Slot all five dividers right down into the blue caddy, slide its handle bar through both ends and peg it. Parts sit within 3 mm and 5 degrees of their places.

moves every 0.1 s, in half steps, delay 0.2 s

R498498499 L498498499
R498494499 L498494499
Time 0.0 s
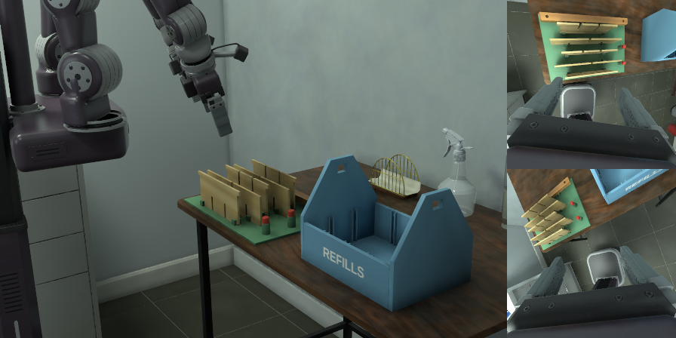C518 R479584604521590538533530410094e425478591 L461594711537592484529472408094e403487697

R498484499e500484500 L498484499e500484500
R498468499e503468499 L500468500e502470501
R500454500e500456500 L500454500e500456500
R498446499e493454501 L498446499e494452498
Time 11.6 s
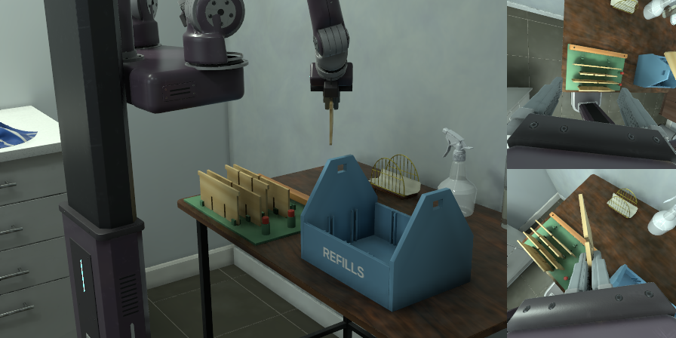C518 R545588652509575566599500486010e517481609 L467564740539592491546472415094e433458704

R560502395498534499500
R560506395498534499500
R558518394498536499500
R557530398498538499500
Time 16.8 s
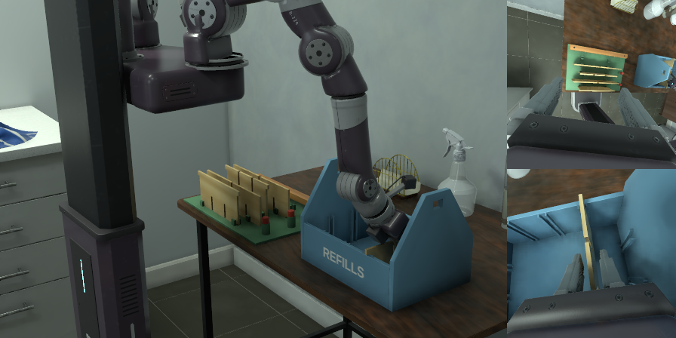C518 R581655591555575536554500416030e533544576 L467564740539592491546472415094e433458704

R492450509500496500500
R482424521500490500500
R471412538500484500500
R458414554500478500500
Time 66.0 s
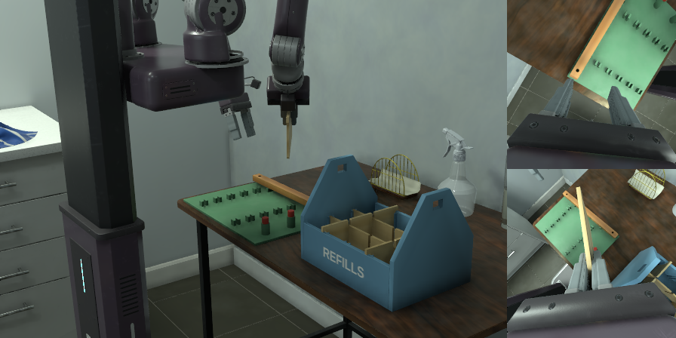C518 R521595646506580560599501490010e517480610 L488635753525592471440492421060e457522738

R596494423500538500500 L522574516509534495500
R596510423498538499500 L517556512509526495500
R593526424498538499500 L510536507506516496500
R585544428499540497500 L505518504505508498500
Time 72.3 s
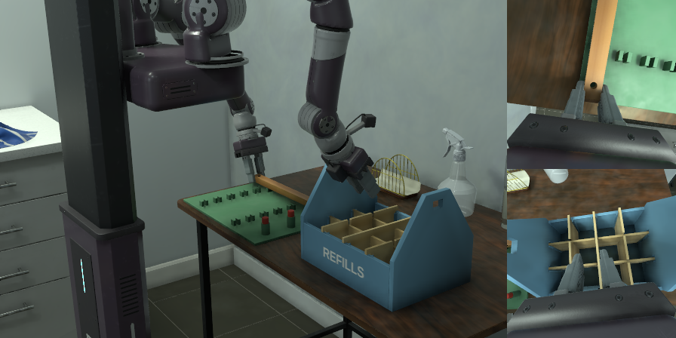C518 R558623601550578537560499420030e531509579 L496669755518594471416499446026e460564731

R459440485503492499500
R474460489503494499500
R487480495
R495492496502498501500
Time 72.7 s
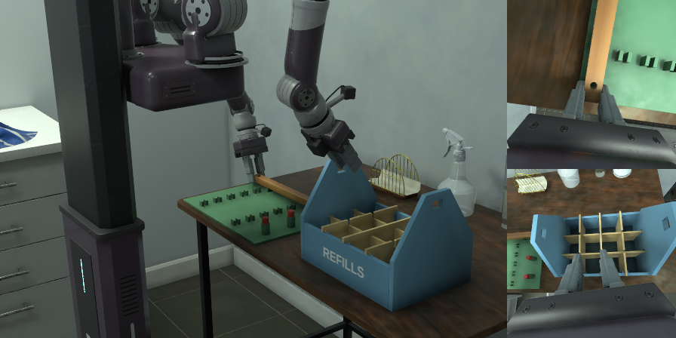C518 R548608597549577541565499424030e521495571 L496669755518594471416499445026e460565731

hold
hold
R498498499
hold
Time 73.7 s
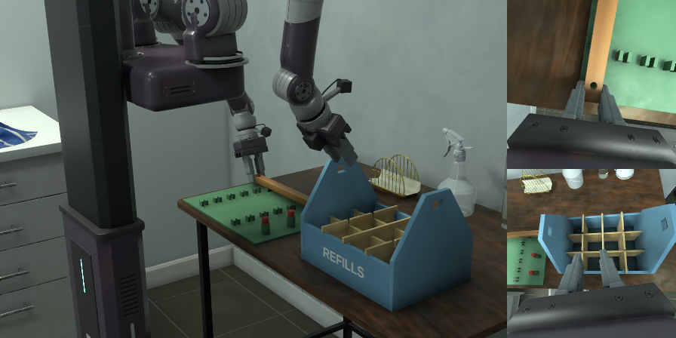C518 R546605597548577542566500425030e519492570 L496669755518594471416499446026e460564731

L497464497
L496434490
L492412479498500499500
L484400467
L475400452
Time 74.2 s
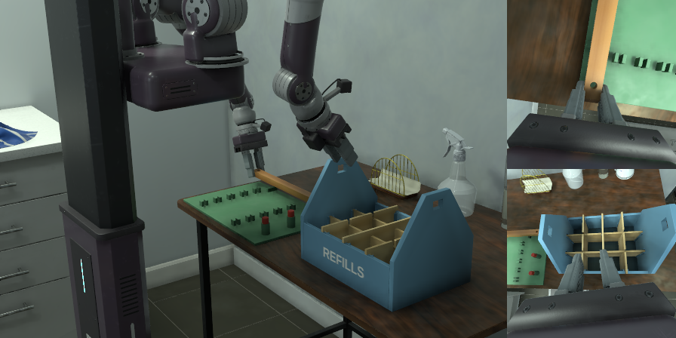C518 R547605597548577542566500425030e519492570 L495662754518594472416500445026e462554734

L470404442
L471408440
L471408440
L475414437
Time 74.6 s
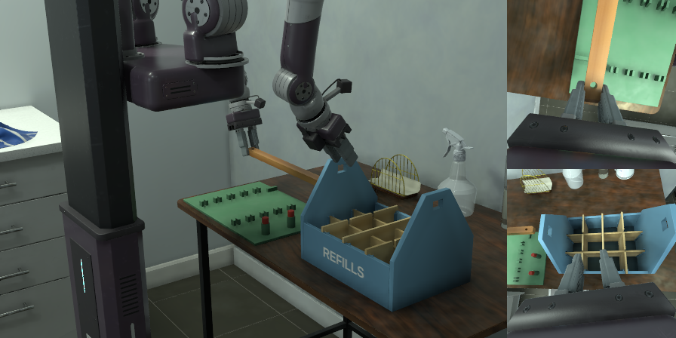C518 R546605597548577542566500425030e519492570 L491643745519594473416501445026e463527734

L496436429
L520462424
L527482436
L523492456
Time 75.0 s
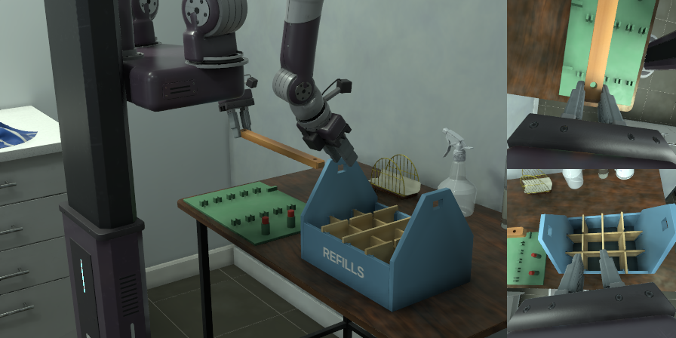C518 R546605597548577542566500425030e520492570 L487626732519594473417501445026e462508727

L511498479
hold
L498498499
hold
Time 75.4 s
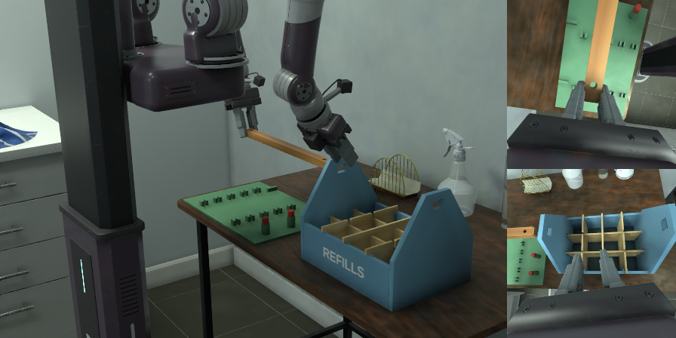C518 R547605596548577542566500425030e519492570 L492624722518594472416500445026e466505721

hold
L503496493
L508494486
L510496482
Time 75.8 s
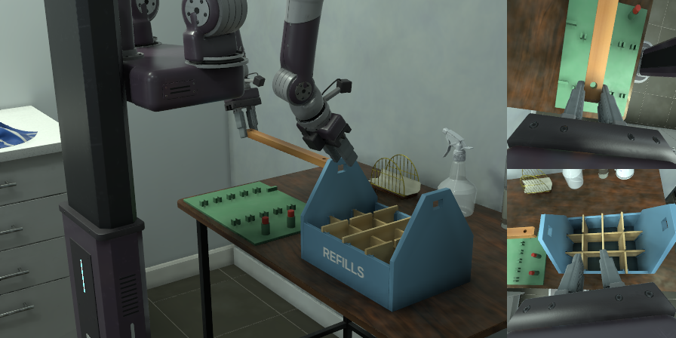C518 R546605596548577542566500425030e520492570 L492624722518594471416500445026e466505721

L510496481
L510496481497500497500
L510496482
L509498484
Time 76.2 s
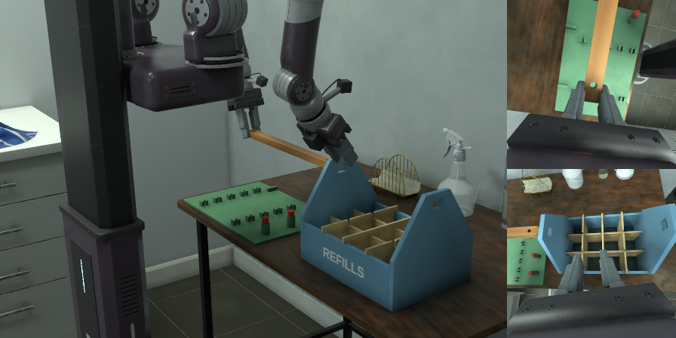C518 R547605596548577542566500425030e520492570 L494624719518594472416500445026e467505719

L508498486
L505498487
L505498489
hold
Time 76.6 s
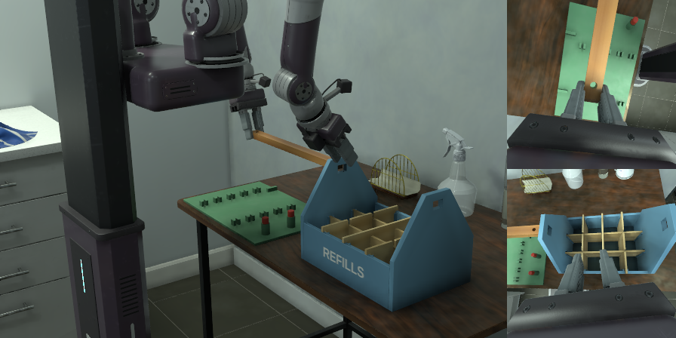C518 R547605596548577542566500425030e520492570 L497624716519594471416500445026e469505717

L499498497
hold
hold
L505496487
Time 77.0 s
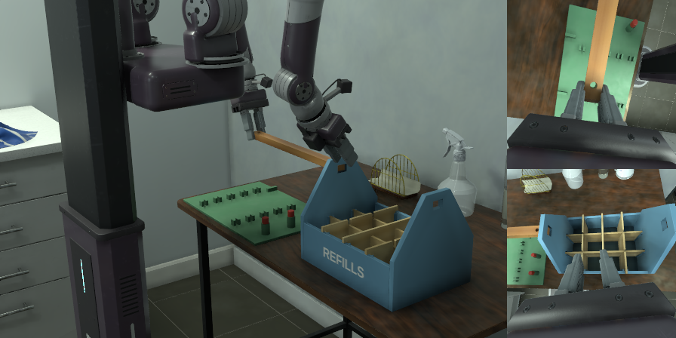C518 R547605596548577542566500425030e520492570 L498624714519594471416500445026e470505716

L516498472
L529498453
L537500440
L542500433
L542500433496502498500
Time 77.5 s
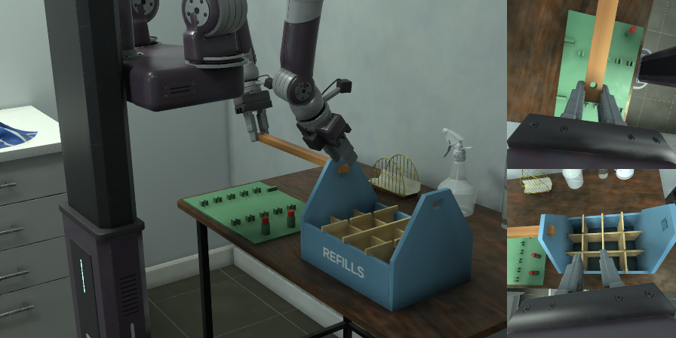C518 R546605597548577542566500425030e519492570 L501624709519594471416500445026e472505712

L541498435
L541498435
L542500433
L542500433
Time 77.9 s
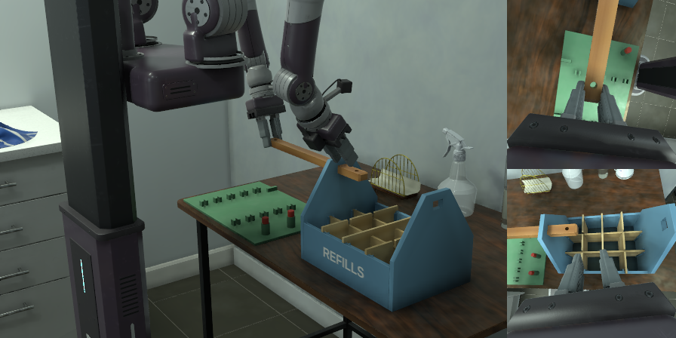C518 R547605596548577542566500425030e519492570 L510624695519594470416500445026e479506702

L542500433
L540500437
L533500449
L522498464
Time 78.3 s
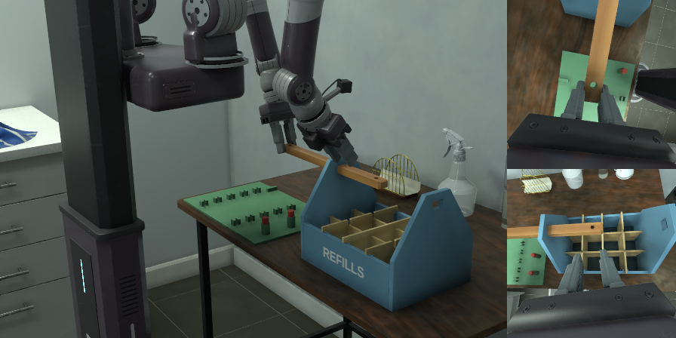C518 R547605596548577542566500425030e519492570 L519625681519593470416500445026e484507691

L510498482
hold
hold
hold
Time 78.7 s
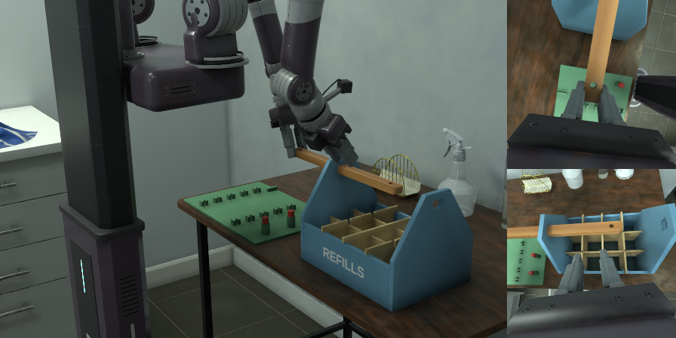C518 R547606596548577542566500425030e519492570 L525625673519593470416500446026e487508685

hold
hold
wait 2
L504498491
L512496477500500500500
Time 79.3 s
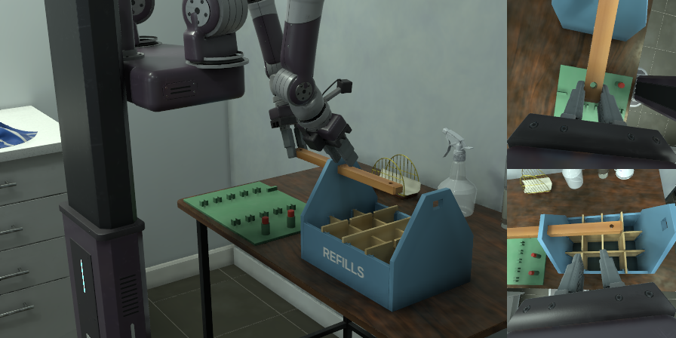C518 R547605596548577542566500425030e519492570 L525625673519593469416500446026e487508686

L520496463
L526496455
L529496452
L529496453497500501500
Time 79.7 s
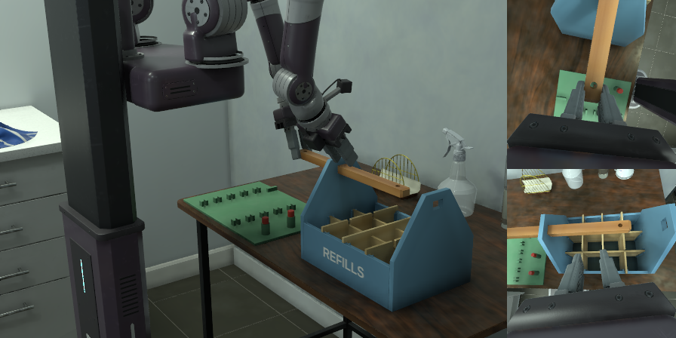C518 R547605596548577542566500425030e520492570 L528625667519594470416500445026e489508682

L524496460
L519496471498500499500
L511496485
hold
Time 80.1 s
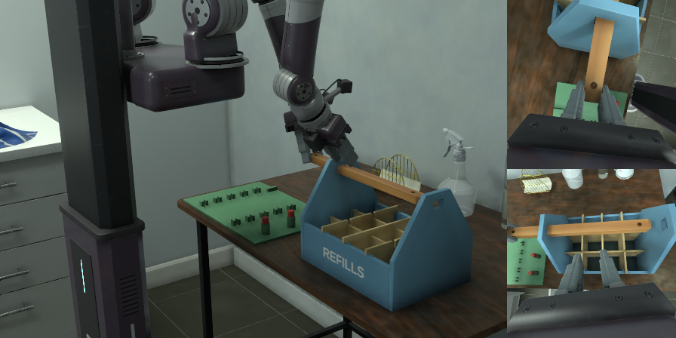C518 R547605596548577542566500425030e519492570 L534625658518594470416498445026e493509676

hold
hold
L502498494
L505498487
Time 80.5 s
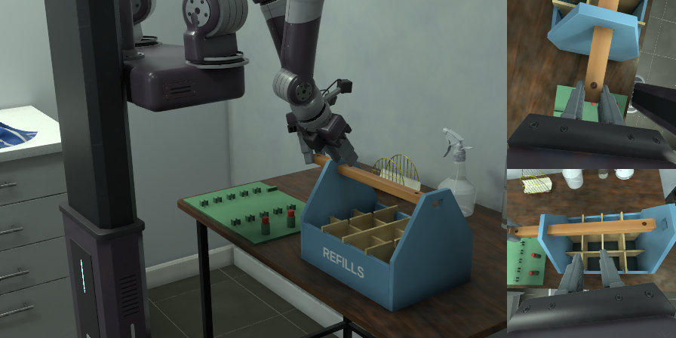C518 R547605596548577542566500425030e519492570 L535624657518594470416498445026e493509674

L508500486497500497500
L508500486
L508498486
L509498484
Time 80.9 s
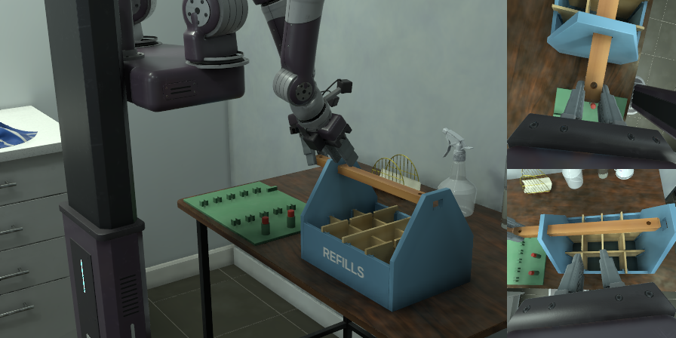C518 R547605596548577542566500425030e519492570 L537625654519593469416499445026e494510673

L509498484
L507498488
L503498493
hold
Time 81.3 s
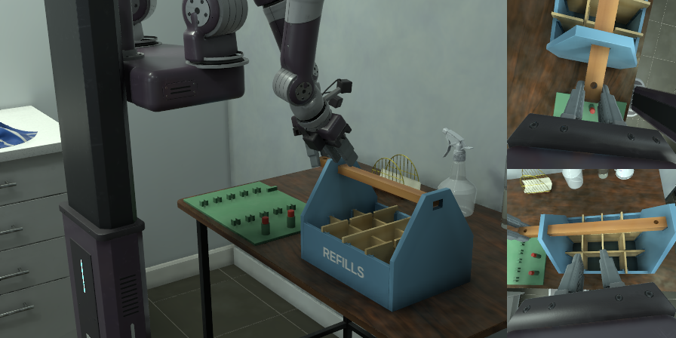C518 R547605596548577542566500425030e519492570 L539625651519593469416499445026e495510671

hold
hold
L505498489
L511498479
L516498472
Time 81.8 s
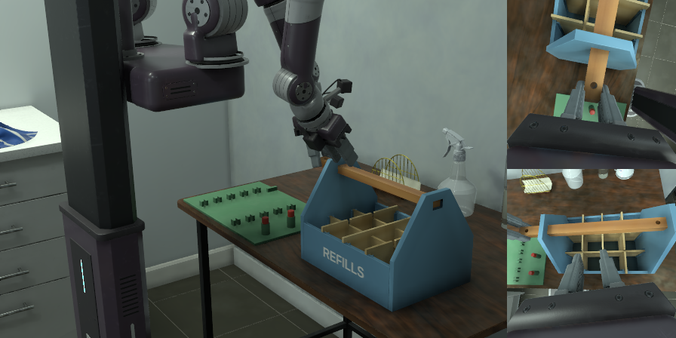C518 R547605596548577542566500425030e519492570 L539625651519593469416499445026e495511670

L519498471
L518498473
L515498476
L508498486
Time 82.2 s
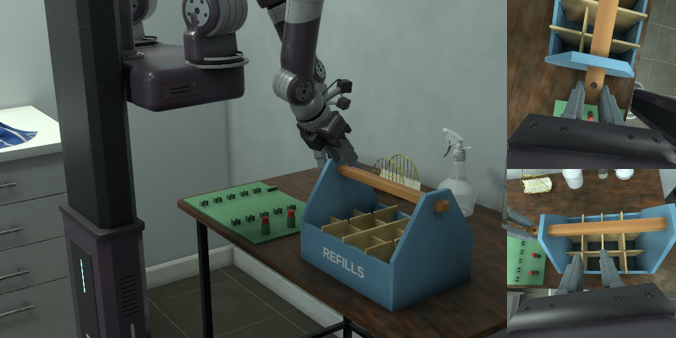C518 R547605596548577542566500425030e519492570 L543625645519593469416499445026e497512667

L502498494
hold
hold
L497498501500500500524
hold
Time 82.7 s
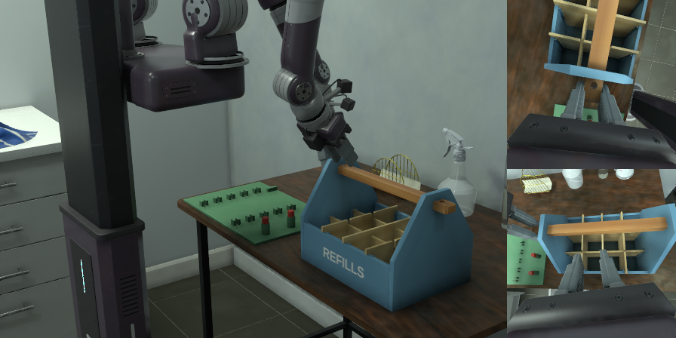C518 R547605596548577542566500425030e519492570 L545625642519593469416499445026e497512665

hold
hold
R494498504498496499500 L495492507
R488502512498492499500 L489480515
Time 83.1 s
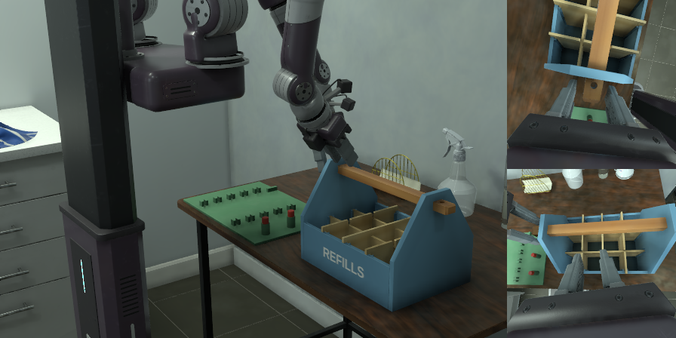C518 R547605596548577542566500425030e519492570 L545625642519593469416499445050e497512665

R480506526496484500500 L477464534
R469512541494474499500 L465450557
R460514553492466499500 L453448580
R457516555489464500500 L447456593
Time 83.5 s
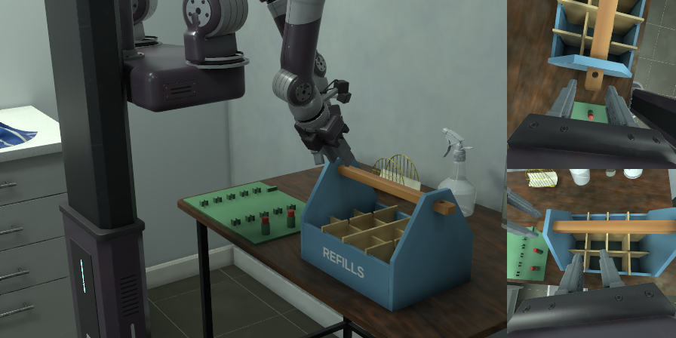C518 R544607600544578545572498431030e520493572 L542620647519593469416499445050e496508667

R457516555489464500500 L445466598
R457516555491464501500 L446472601
R456516553491462501500 L446472601
R456518551491462501500 L447472599
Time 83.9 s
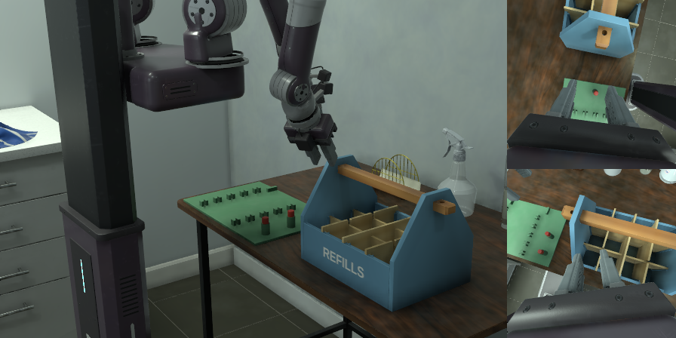C518 R536611612533581549587494452030e522495579 L532611667520593469416499445050e489497679

R458520552492464499500 L447472599
R458522552492464499500e518518560 L444474600
R458524547491462501500e523520564 L444474600
R461528546489462500500e512520568 L447474599
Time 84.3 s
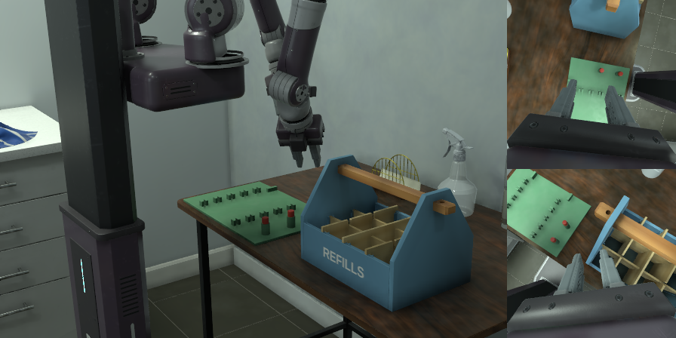C518 R528615623519584550597491478030e524497591 L521605687520593469416499445050e482491693

R461530544489464500503e500522572 L456478583
R462530543491464501500e498524571 L468484560
R464532539491464501500 L479490534
R466536538491464501500
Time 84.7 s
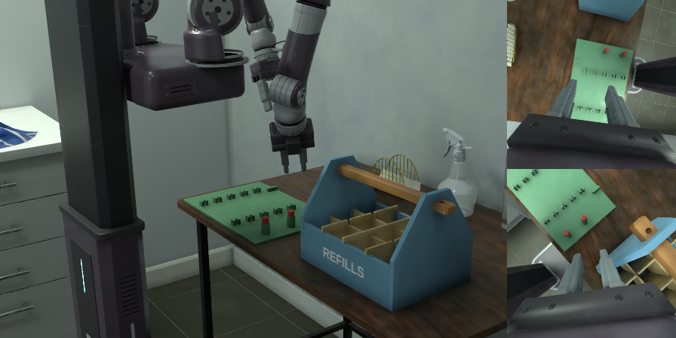C518 R520622633506588547599491505033e526502606 L512600706520593469416499445050e474486706

R467540536492464499500
R469542537492464499500
R470544535491462501500 L498498499
R471544533491462501503
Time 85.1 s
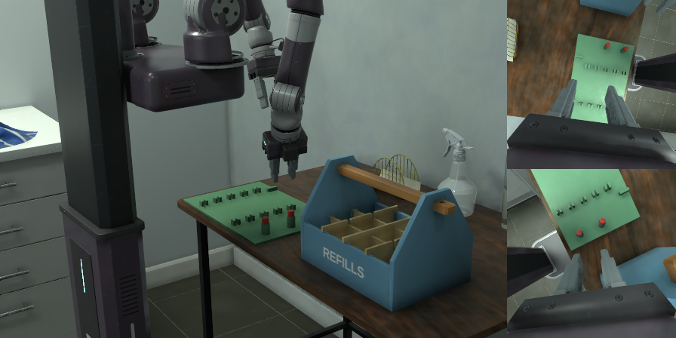C518 R513630642494591540594492532033e524508620 L510600709519593470416499445050e472485708

R471546531491464501500
R471548531491464501500
R474548530491464501500
R475546528492466499500
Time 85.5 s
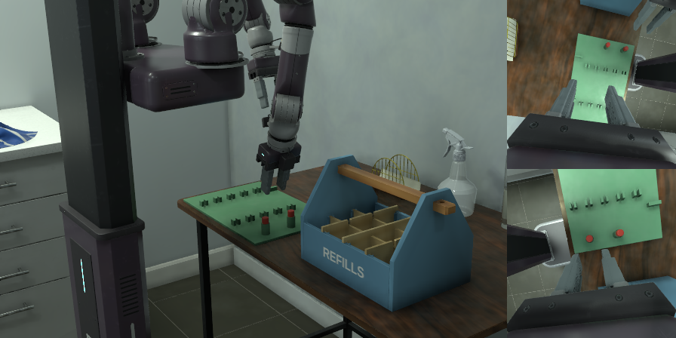C518 R507640649484594531582495557036e520516633 L510600709519593470416499445050e472485708

R479540524494470499500
R485528515496478500500
R492514508498488499503
R497504503
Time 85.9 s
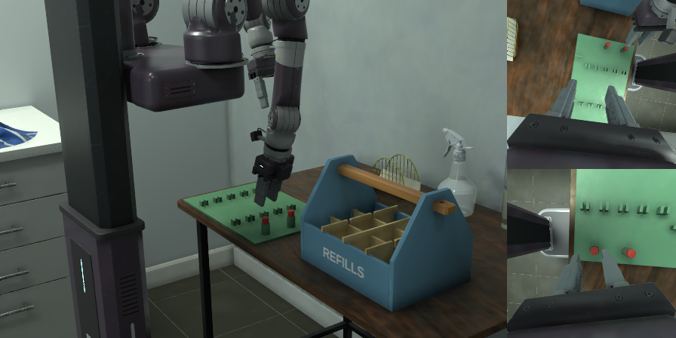C518 R502650655478595520567499575036e516525644 L510600709519593470416499445050e472485708

R498500499500500500500
hold
hold
hold
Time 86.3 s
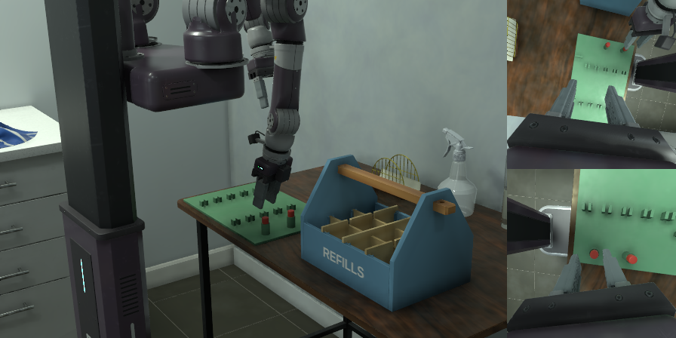C518 R501651656477596519564500577039e515527646 L510600709519593470416499445050e472485708

hold
hold
hold
L499500497
L500500496
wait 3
R500512500 L498498499
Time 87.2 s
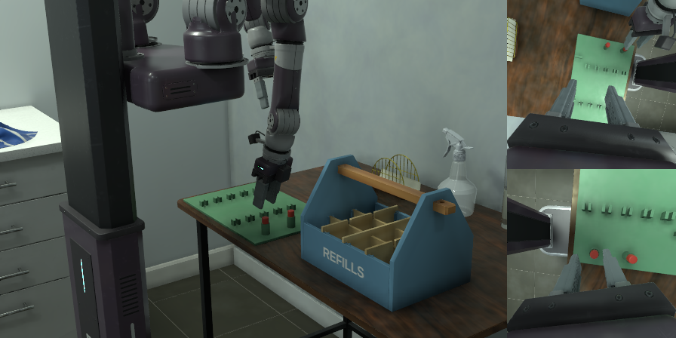C518 R501651656477596519564500577039e516527646 L510600709519593470416499445050e472485708

R499528502
R493540506
R491546507
R491538505
R494522504
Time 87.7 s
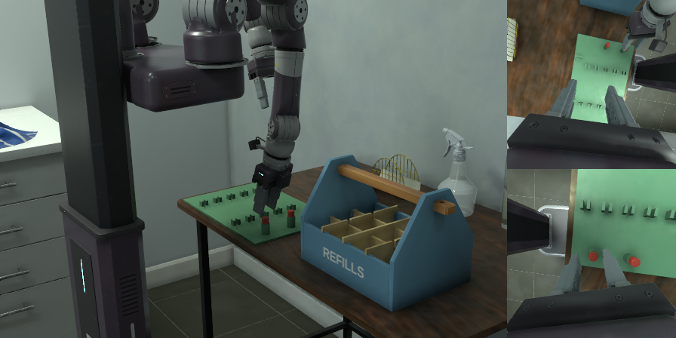C518 R501657657477596519564500577039e515532647 L510600709519593470416499445050e472485708

R496508500
hold
hold
R500498500500500500461
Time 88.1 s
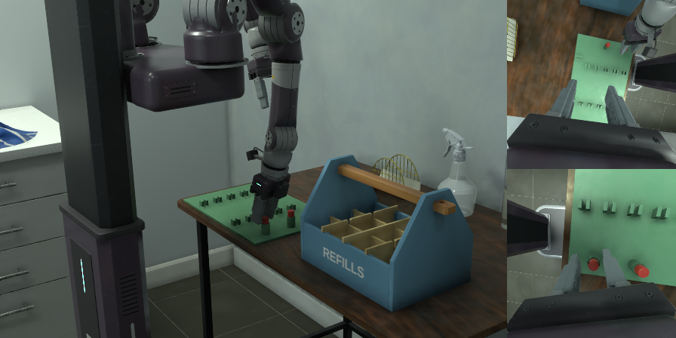C518 R500663658477596519564500577039e514538647 L510600709519593470416499445050e472485708

hold
hold
hold
hold
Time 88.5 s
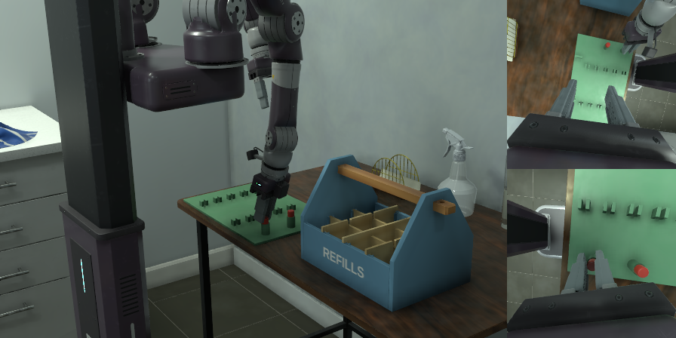C518 R500662658477596519564500577016e514538648 L510600709519593470416499445050e472485708

hold
R499490497
R499478497
R499468497
R498464499
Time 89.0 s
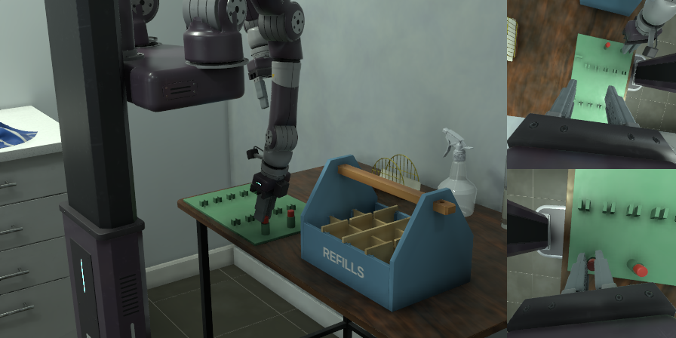C518 R500661658477596519564500577016e514537647 L510600709519593470416499445050e472485708

R498454499
R501442498
R510424496500502500500
R525412493500504500500
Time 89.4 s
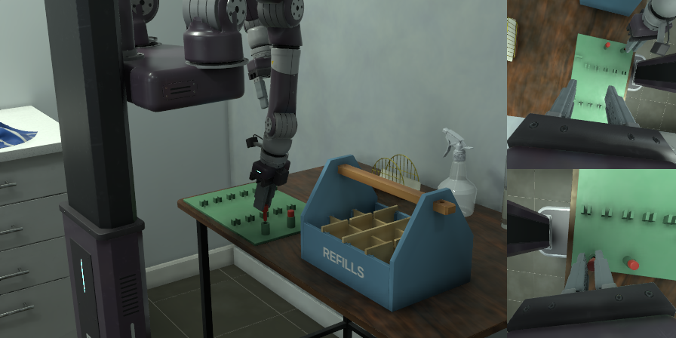C518 R500653658478596519564500577016e513530647 L510600709519593469416499445050e472485708

R545410491499508502500
R562418487499512502500
R571424487499514502500
R574424486500514500500
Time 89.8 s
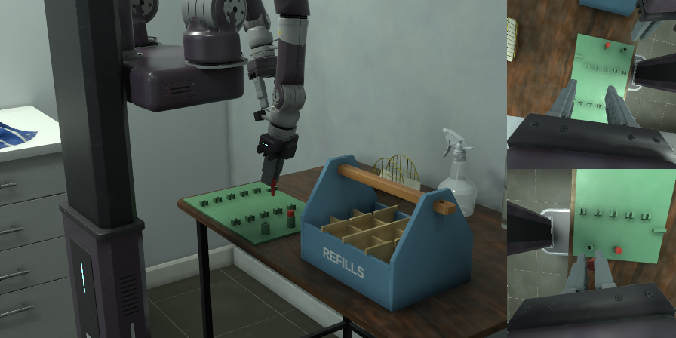C518 R507635657479596520568499574016e517512644 L510600709519593469416499445050e472485708

R574422486498514499500
R572422485498514499500
R572426483499514502500
R574430479499514502500
